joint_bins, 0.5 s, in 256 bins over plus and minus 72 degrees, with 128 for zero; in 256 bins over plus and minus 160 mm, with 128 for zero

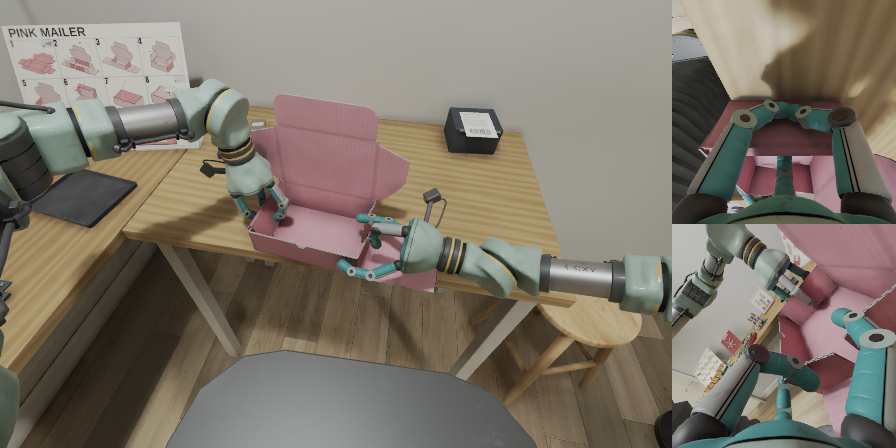R joints 70 40 -106 104 -124 -26 14, 481 32 896, 22 98 -3, 15 -6 -99, 86, tips 0 27 98, 52 36 148, -54 31 147. L joints 88 41 -99 85 -108 88 39, 551 222 833, -1 -17 -99, 93 37 -8, 10, tips 0 11 142, 6 4 144, -19 -10 145. Torso joints 305. Base. Head 8 48. Camera 100 11 1338, 66 9 -75, 14 -99 0

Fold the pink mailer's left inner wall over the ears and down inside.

128 128 128 128 128 128 128 183 128 128 131 144 125 125 128 128 128 128 128 128 128 128 128 128 25 128 128 128 128 128 128 128 128 128 128 128 128 128 128 128
